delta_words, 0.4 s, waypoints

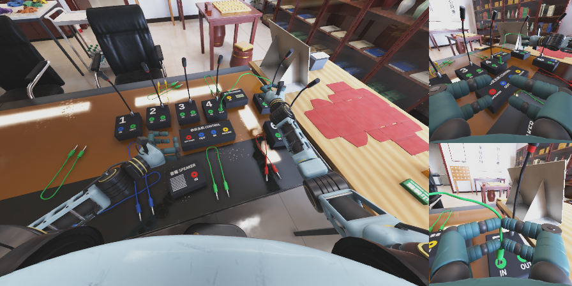R 277 434 630, 5 10 99, 100 -4 -5, 0, tips 19 -6 110, 19 7 110, -19 8 109, -19 -8 109. L -145 417 307, 54 17 83, 84 0 -55, 24, tips 19 20 109, 19 -20 109, -19 -20 109, -19 20 109. Base. Head 2 56. Camera 580, 0 83 56, 100 0 0

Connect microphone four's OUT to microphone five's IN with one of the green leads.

R right 5 down 8 away 9 tipleft 1t500503498i500495497m500497498r500504498 L left 1 up 1 tipaway 1 open 1t500499500i500501501m500501501r500500500 B500500500
